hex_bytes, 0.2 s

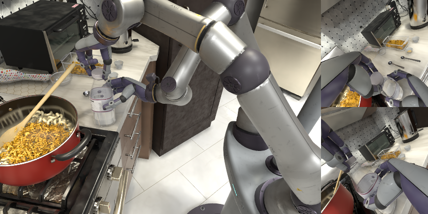R -159 485 623, -87 35 -34, -37 -1 93, 63, tips 17 8 137, 26 88 138, 5 87 137, -15 85 134. L -167 381 614, 0 100 3, 85 1 -53, 33, tips 16 -26 137, 25 -77 138, 5 -74 138, -11 -28 71. Camera 579, 4 64 77, 100 -6 0

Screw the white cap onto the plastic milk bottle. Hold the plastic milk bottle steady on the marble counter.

8008008008008008008C68008237F68008008008008008008008008008028057CE80E7FD7F2D58800800800800800800800800800800800800
